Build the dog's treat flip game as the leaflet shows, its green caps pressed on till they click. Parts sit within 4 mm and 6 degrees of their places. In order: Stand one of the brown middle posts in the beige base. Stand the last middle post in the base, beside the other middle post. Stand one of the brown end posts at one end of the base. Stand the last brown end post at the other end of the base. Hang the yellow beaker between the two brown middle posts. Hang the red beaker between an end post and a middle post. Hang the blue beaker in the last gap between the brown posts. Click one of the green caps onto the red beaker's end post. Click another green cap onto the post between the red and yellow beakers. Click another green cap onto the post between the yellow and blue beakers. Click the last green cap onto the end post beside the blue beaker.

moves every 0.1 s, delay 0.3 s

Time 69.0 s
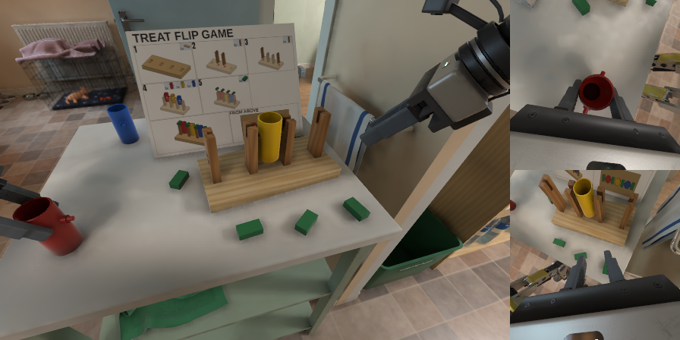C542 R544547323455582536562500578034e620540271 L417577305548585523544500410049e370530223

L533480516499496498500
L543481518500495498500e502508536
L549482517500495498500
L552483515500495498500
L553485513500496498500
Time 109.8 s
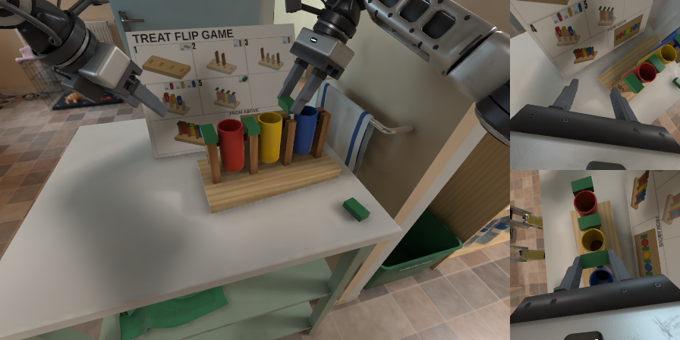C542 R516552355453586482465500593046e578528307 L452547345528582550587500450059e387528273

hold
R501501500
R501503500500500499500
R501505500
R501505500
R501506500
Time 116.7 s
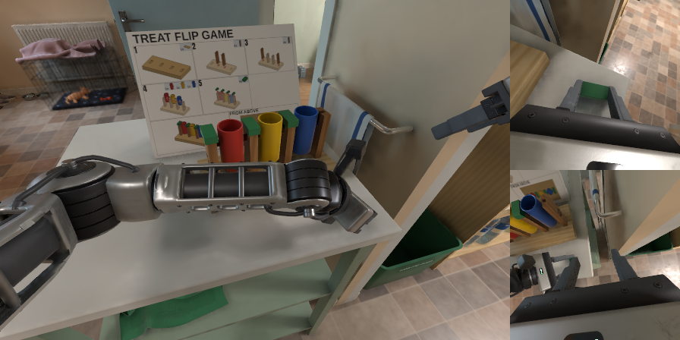C542 R578548327482582555595500531058e629529244 L553592323565567536548500412046e445555297

L500492500500501500500
L499483502501502500500
L497474505502504499500
L494463510503507499500
L492456517504509498500
L491452523504509498500
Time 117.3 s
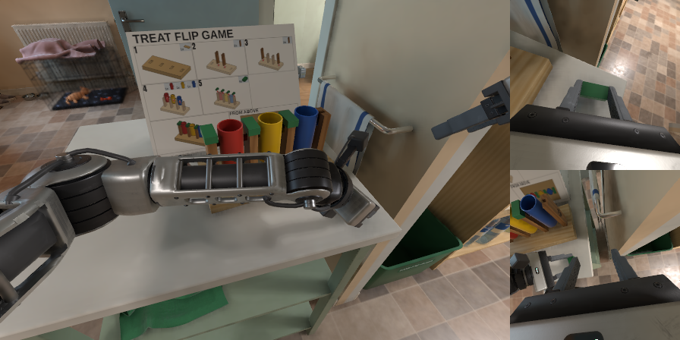C542 R578548327482582555595500531058e629529244 L553586324566566535546501411046e445553298

L489452529503509499500
L489454533502507499500
L489458536501504499500
L488466539499501501500
L487473542498499502500
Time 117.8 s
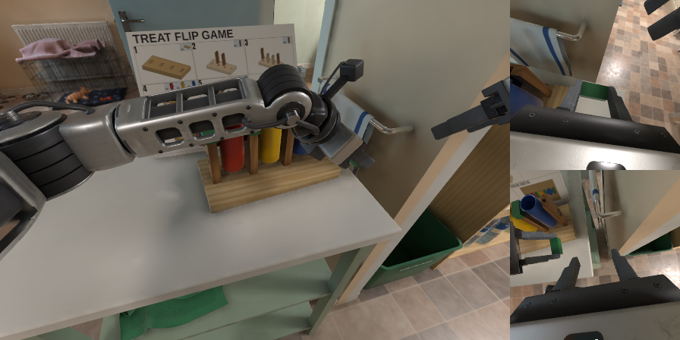C542 R578548327482582555595500531058e629529244 L548562336573563528532505405046e440539300

L486485542497497502500
L487496539496496502500
L490507529496496502500
L493513517498497501500
L496512508
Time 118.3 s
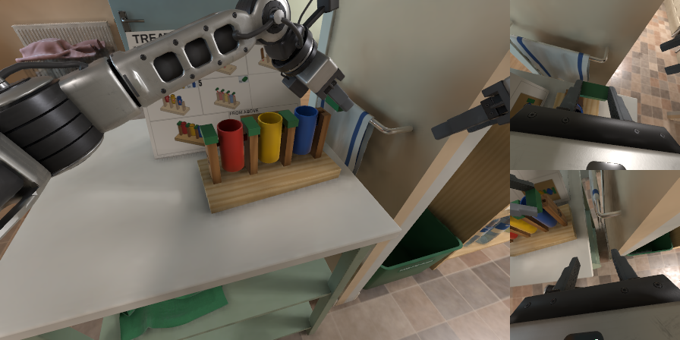C542 R578548327482582555595500531058e629529244 L541548357571565526532502405046e445531301

L499508503500499501500
L500505500
hold
hold
hold
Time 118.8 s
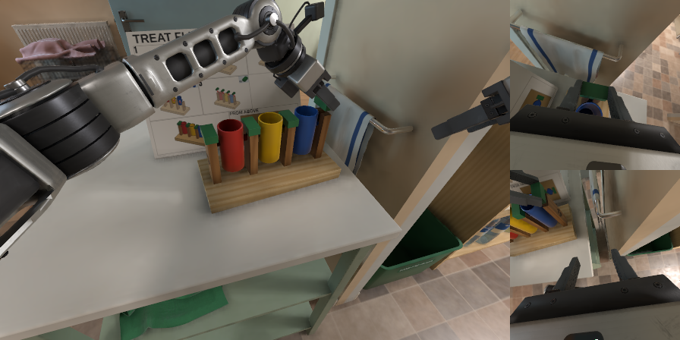C542 R578548327482582555595500531058e629529244 L538553364569567526535500406046e449531301

hold
L500501500500500499500
L500503501
L500504501500500499500
L500505500500500499500
L500506500
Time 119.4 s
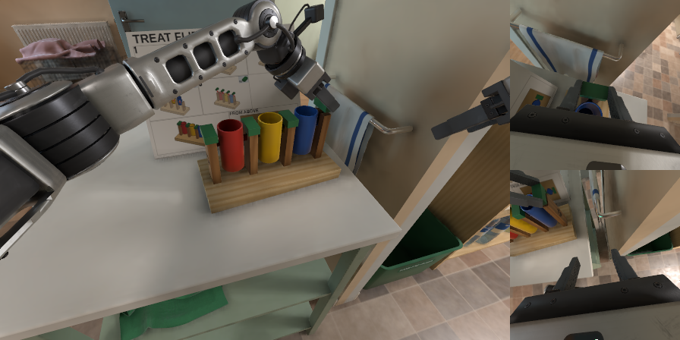C542 R578548327482582555595500531058e629529244 L538554364570567526535500406046e449532301

L500506500
L500507500
L499507500
L499508500
L499508500
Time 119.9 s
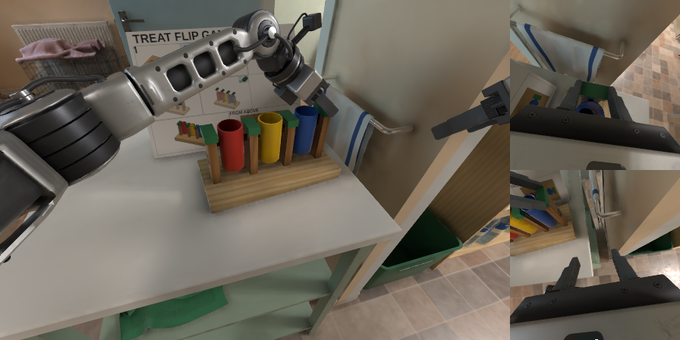C542 R578548327482582555595500531058e629529244 L538556364570566526535500406046e448534301

L499510500
L500514500
L500516500
L500518500
hold
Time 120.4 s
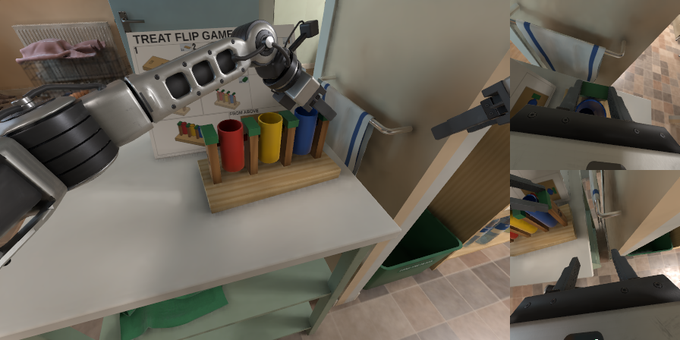C542 R578548327482582555595500531058e629529245 L538558364571565527535500406046e447536301

hold
L500510500
L501503500498500503513
L501501500
L501499500
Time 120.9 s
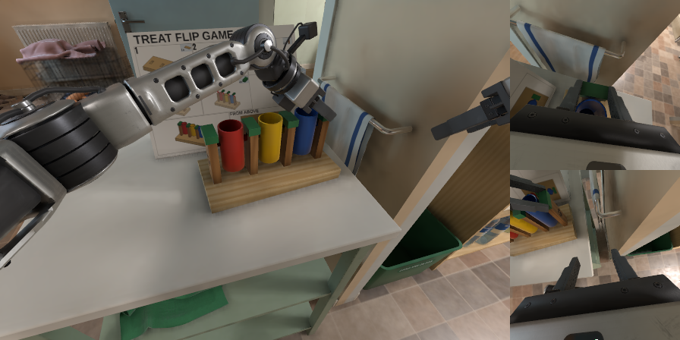C542 R578548327482582555595500531058e629529245 L538559364572564528535501406046e447537301

hold
hold
L499497500
L497494499
L493488497
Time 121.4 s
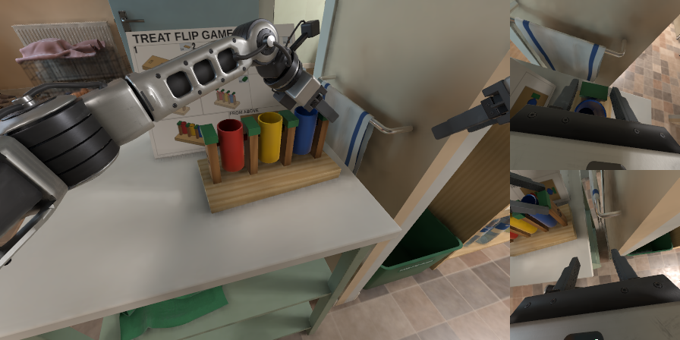C542 R578548327482582555595500531058e629529244 L538559364571566527535500406059e448535301

L488484494
L481481489500501501500
L476480483499501502500
L469480477499501502500
L463483472499501502500
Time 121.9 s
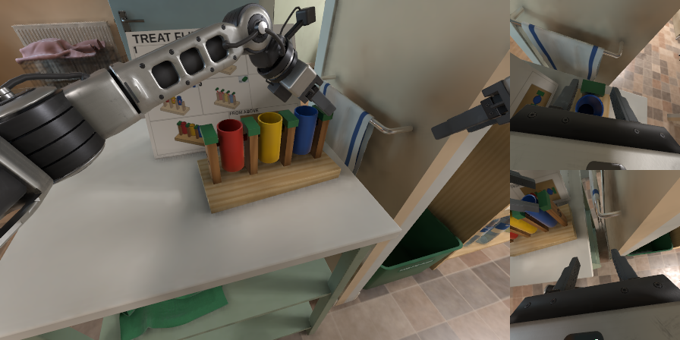C542 R578548327482582555595500531058e629529244 L534553362570566527535500406059e444533301

L459487469499500503500
L459491467498498504500
L458494467498497504500
L457497467498495503500
L455501467497493504500
